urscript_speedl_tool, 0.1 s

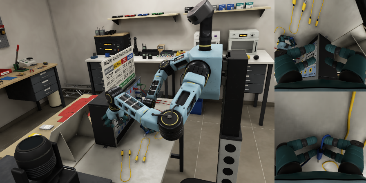R 20 816 1205, -4 100 -5, 81 0 -58, 9, tips 18 -14 106, 19 12 106, -19 14 107, -19 -15 107. L -165 570 944, -14 92 36, -93 0 -36, 21, tips 19 18 109, 19 -19 109, -19 -19 109, -19 19 109. Base. Camera 1607, -3 38 92, 100 8 0

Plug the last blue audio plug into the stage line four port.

speedl(in_tool([0.000, 0.000, 0.000, 0.00, 0.00, 0.00]), a=5) # right
rq_move(203) # right
set_thumb([0.000, -0.013, 0.007]) # right
set_index([0.000, 0.012, 0.002]) # right
set_middle([0.000, 0.000, 0.000]) # right
set_ring([0.000, 0.000, 0.000]) # right
speedl(in_tool([0.000, 0.000, 0.000, 0.00, 0.00, 0.00]), a=5) # left
rq_move(207) # left
set_thumb([0.000, 0.000, 0.000]) # left
set_index([0.000, 0.000, 0.000]) # left
set_middle([0.000, 0.000, 0.000]) # left
set_ring([0.000, 0.000, 0.000]) # left
set_base([0.000, 0.000, 0.00])
